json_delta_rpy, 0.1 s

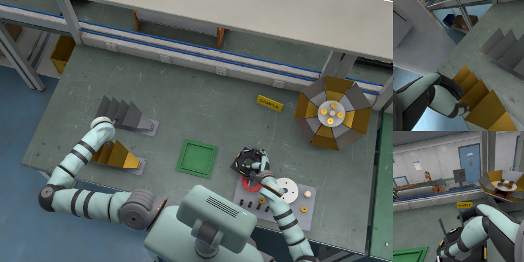R 445 49 156, 9 80 -59, 99 -12 0, 68, tips 13 0 106, 17 80 106, 3 81 106. L 198 575 185, 7 -28 -96, 25 -93 28, 15, tips 13 -25 104, 20 -53 105, 5 -53 105. Base. Camera -157 -80 1718, 35 22 -91, 50 -87 -1

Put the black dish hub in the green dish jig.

{"right": {"position": {"x": -5.9, "y": 22.3, "z": 0.1}, "rotation": {"roll": 0.1, "pitch": 0.1, "yaw": 2.2}, "grip": 0.66}}
